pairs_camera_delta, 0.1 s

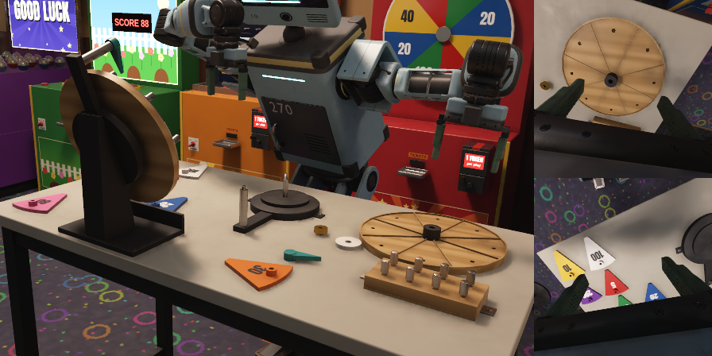R -111 -232 1535, -3 96 28, 74 21 -64, 110. L 412 -38 1171, -14 96 26, 85 25 -47, 110. Base. Camera 1304, 3 -96 -29

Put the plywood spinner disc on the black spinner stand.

R: position x=+0 y=+0 z=+0 | L: position x=-8 y=+34 z=-2 rotation rx=+0.7 ry=+3.2 rz=-0.8 | base forward=+0 left=+0 turn_left=+0.0
